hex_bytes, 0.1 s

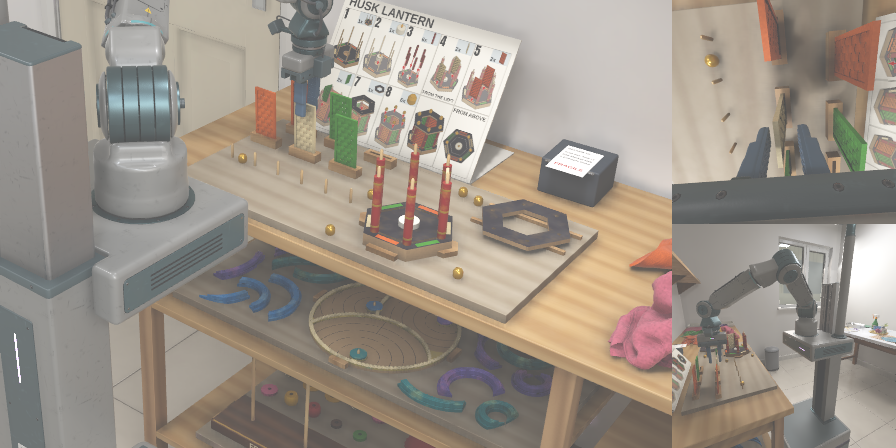R -14 898 2035, 0 100 0, 59 0 81, 28. Base. Camera 1027, 2 50 87, 100 -5 0

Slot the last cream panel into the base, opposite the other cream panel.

801801805800800800FFF800800800
